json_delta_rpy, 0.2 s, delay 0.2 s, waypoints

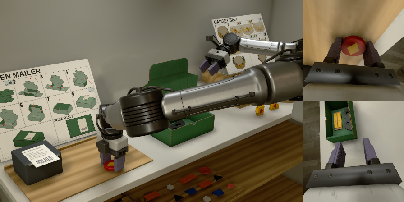R 642 -128 202, 0 83 -56, 100 -2 -3, 44. L 503 461 25, 0 0 -100, -98 -18 0, 52. Base. Camera -373 1031 673, 71 -59 -38, -63 -77 2

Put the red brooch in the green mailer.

{"right": {"position": {"x": -0.7, "y": -0.7, "z": -0.5}, "rotation": {"roll": -0.7, "pitch": 0.1, "yaw": -0.2}}, "left": {"position": {"x": 0.3, "y": 0.2, "z": 21.3}, "rotation": {"roll": 0.0, "pitch": 0.0, "yaw": 0.5}, "grip": 0.45}}
